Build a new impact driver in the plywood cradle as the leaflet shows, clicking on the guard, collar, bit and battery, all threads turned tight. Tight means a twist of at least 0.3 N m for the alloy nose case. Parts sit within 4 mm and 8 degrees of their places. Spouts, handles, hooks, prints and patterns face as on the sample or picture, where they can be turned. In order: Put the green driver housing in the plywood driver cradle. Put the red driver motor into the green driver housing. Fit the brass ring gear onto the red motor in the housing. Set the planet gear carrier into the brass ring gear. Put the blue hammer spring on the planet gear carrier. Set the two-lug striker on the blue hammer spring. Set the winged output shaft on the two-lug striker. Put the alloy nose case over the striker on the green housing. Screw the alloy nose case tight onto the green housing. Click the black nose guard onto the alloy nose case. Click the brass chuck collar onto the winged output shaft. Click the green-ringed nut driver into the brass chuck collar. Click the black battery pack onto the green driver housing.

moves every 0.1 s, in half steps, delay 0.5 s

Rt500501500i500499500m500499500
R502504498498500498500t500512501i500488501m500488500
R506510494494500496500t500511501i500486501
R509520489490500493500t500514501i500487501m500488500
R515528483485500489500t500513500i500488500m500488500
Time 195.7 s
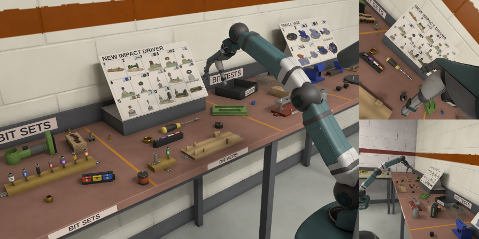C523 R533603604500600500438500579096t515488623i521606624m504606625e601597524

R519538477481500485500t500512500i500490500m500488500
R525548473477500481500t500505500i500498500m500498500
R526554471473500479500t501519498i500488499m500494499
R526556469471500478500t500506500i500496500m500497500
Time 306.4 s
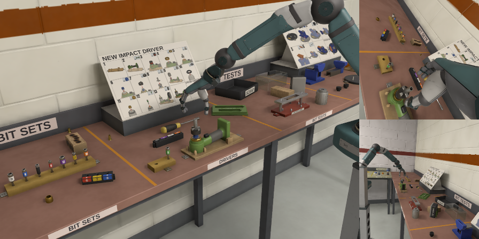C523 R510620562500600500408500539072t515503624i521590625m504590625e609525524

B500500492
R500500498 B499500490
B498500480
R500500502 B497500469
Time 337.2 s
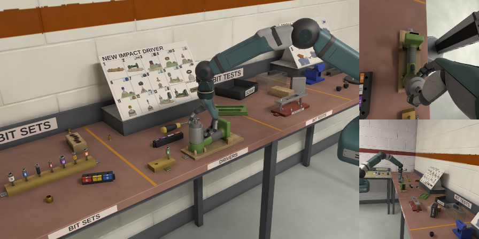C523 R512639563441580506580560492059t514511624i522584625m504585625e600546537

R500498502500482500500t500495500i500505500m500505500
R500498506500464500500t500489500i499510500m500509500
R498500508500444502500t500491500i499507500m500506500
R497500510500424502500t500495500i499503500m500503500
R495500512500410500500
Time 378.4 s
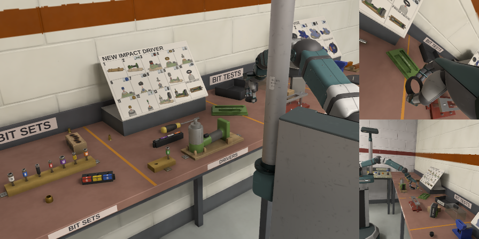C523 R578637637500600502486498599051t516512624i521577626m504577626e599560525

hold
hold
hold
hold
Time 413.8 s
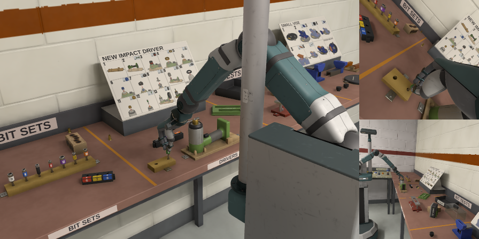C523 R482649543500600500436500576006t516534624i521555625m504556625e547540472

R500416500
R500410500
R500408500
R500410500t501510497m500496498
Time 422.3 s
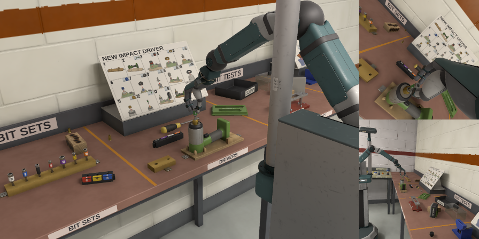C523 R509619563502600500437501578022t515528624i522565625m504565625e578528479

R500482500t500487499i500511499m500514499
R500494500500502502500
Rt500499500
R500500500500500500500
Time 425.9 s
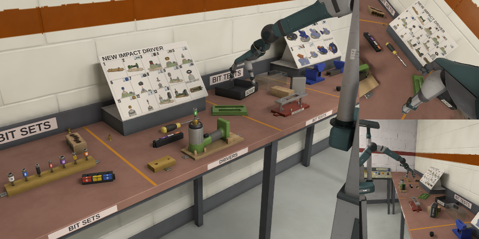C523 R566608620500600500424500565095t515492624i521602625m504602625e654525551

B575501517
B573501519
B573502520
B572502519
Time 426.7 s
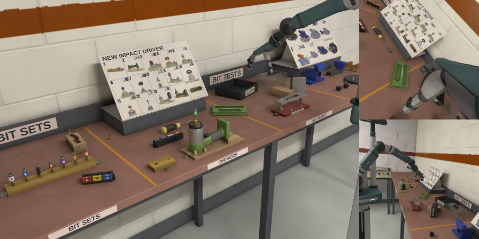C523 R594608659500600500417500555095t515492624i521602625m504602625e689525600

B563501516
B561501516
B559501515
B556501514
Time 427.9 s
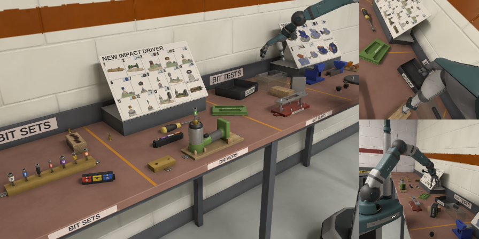C523 R621608711500600500409500542095t515492624i521602625m504602625e724525667

B525500505
B521500504
B517500504
B513500504
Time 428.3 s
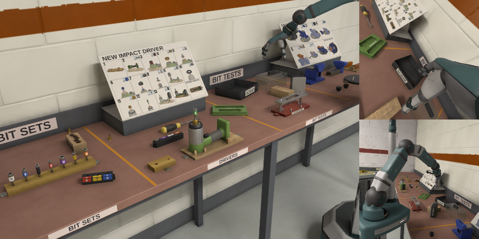C523 R626608723500600500408500539095t515492624i521602625m504602625e730525682

B509500503
B505500503
hold
hold
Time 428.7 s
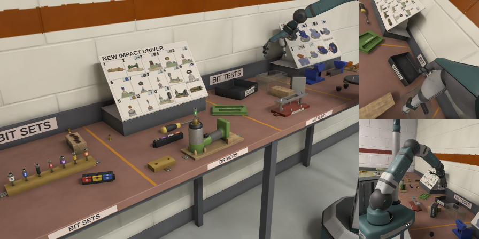C523 R629608731500600500407500538095t515492624i521602625m504602625e734525692

hold
hold
hold
R508504498502498500500 B500500500
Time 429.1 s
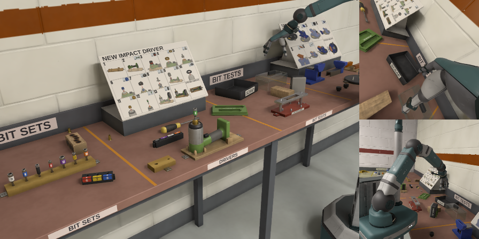C523 R630608734500600500407500537095t515492624i521602625m504602625e735525696

R516510493504494500500
R526514491506492500500
R533520486508490498500
R541524484510486497500
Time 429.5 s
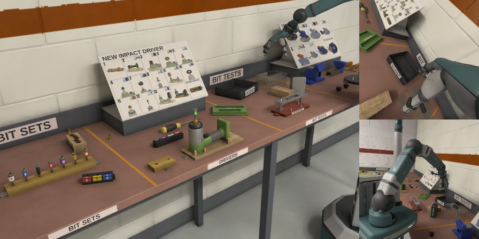C523 R630608734500600500407500537095t515492624i521602625m504602625e735525696

R547528481512484497500
R549530479512484497500
R551532479512482497500
R551534479512482495500
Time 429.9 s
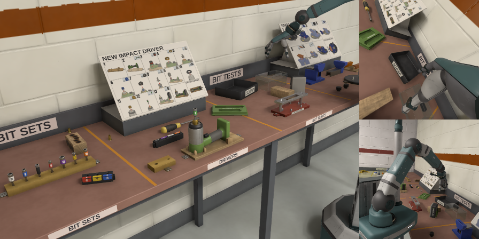C523 R633610733500600503406499533096t515492624i521602625m504602625e737524695

R551532481512484495500
R549530481512484497500
R545530484512484497500
R537528486510488497500
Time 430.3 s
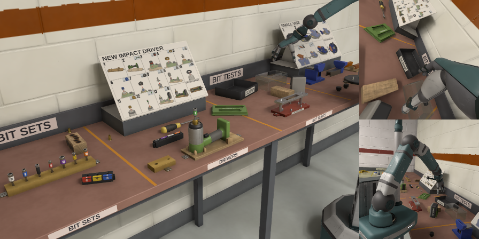C523 R643616729501599512403498522096t515492624i521602625m504602625e743520693

R527524489506492498500
R516520493504494498500
R508516498
R504510498
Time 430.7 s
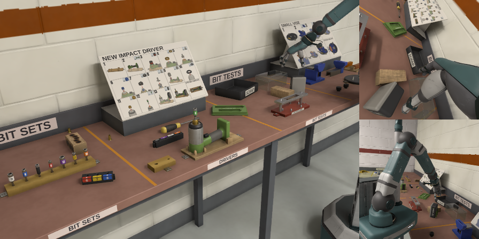C523 R654624725501598521400499509096t515492624i521602625m504602625e748517690

hold
R500500500
hold
hold
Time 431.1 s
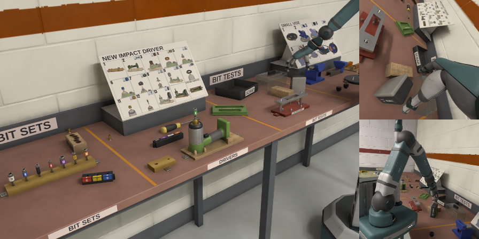C523 R660629723500596527400500502096t515492624i521602625m504602625e749517690

hold
R502506498498502500500
R502512498
R504518498496504500500
R504522496494506500500
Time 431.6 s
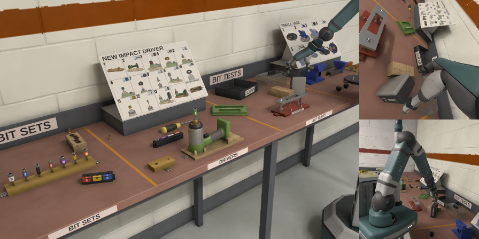C523 R660630723500596527400500502096t515492624i521602625m504602625e748517690

R504528496496506500500
R502536498
R502534500
R502528500500500500500t500505500i500497500m500495500
R500518500
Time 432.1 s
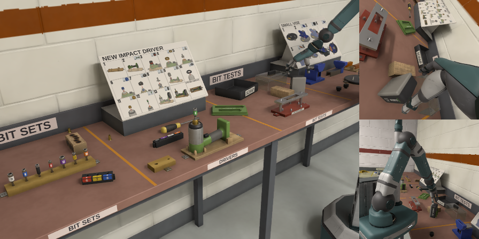C523 R661633722501597525400500503096t515492624i521602625m504602625e747518690

R500510498t500504500i500496500m500495500
R500504500t500504500i500496500m500495500
Rt500505500i500496500m500495500
Ri500497500m500495500
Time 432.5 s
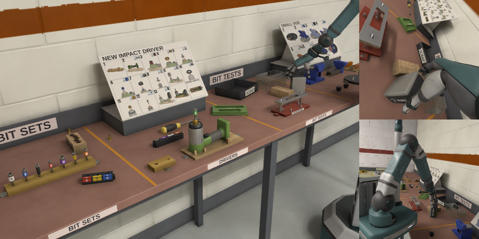C523 R661640722502597523400500506096t515492624i521602625m504602625e743520692

Rt500504500i500497500m500495500
Rt500504500i500497500m500495500
Rt500504500i500497500m500495500
Rt500501500i500497500m501500500
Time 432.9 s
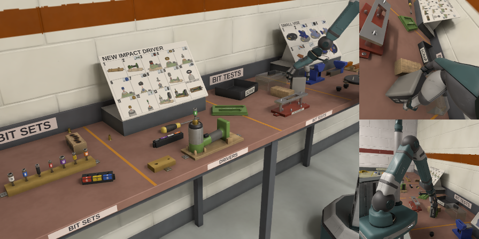C523 R661643722501597523400500506084t515497624i521597626m504596625e741521693

Rt500499500i500497500m500501500
Ri500497500
Rt500508500m500497500
Rt501524499i500487500m500491499
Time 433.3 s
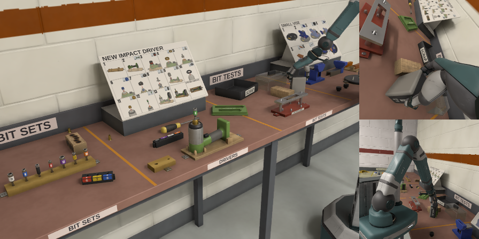C523 R661643722501597523400500506073t515503624i521592626m504590625e741521693

Rt502538495i499477499m500486499
Rt502540493i499474498m500486498
Rt502541492i499473497m500484498
hold
R500496498
R500490498
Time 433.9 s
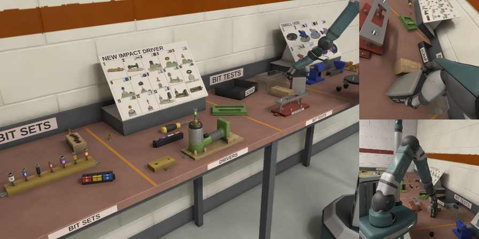C523 R661643722501597523400500506069t515505625i521589626m504590625e741521693

R500482498
R502474500
R502460500
R500442500
R500424500498502500500
R502414500494506498500
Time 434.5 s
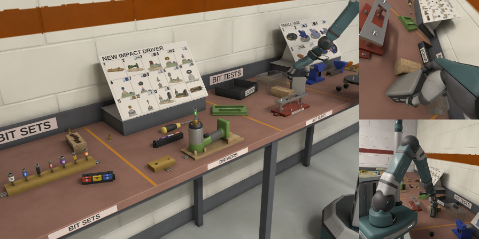C523 R661642722502597523400500506068t516506625i521589626m504590625e741521693

R506416504486518497500
R508430508476530495500
R509456512470540492500
R509478512467548490500
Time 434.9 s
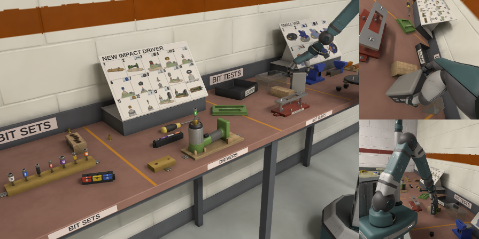C523 R661634722501597523400500506068t516506625i521589626m504590625e747518690

R511490511467550490500
R513494511469550490500
R513494511471552490500
R513494511471554488500
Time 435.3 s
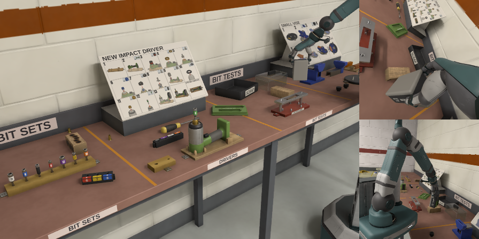C523 R662617722506599512402504519068t516506625i521589626m504590625e756514687

R515494509473554487500
R515496509477552487500
R515496509479552487500
R514494507479554485500
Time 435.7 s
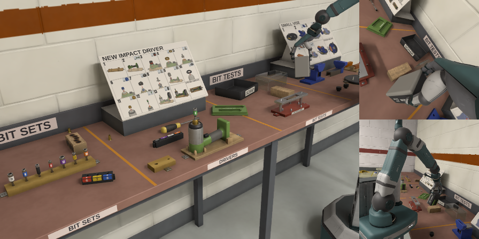C523 R665614723513598484416520551068t516506625i521589626m504590625e755514689

R514494507481556483500
R516496507483554483500
R516494505485554483500
R516494505487554483500
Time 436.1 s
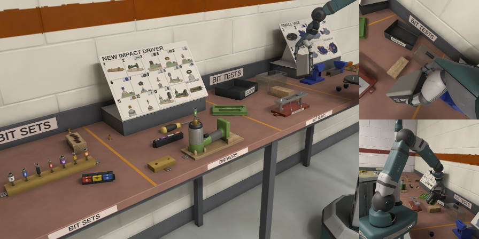C523 R668613724510591460445539574068t515506625i521589626m503590625e753516691

R514494505489554481500
R514494505491552480500t501540492m501484498
R516494503493552478500
R516494503495552476500
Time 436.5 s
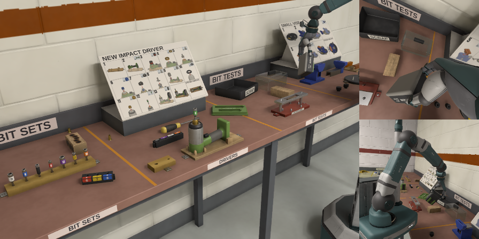C523 R671612725500583444484555582068t516506625i521589626m503590625e750517694

R514494503497550476500
R514492503499550476500
R514492503501550474500
R514492503501548474500
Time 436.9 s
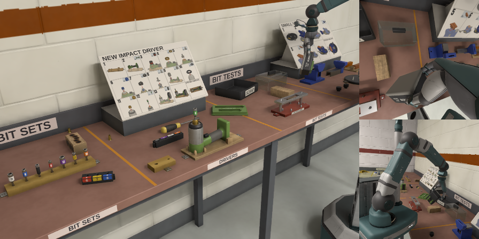C523 R673611726488579440526561575068t515506625i521589626m504590625e748518695

R514494501502546472500
R514492501504546472500
R514492503508546470500
R512492503508544470500
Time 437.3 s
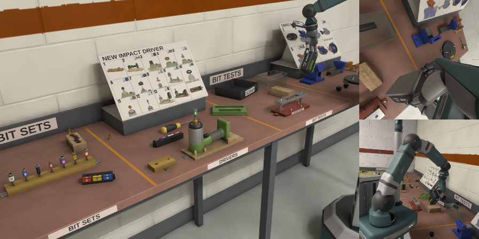C523 R676610727478580444563555555068t515507625i521589626m504590625e745520697

R512492503510542469500
R510492501512540469500
R510494501512534471500
R508494502511528477500
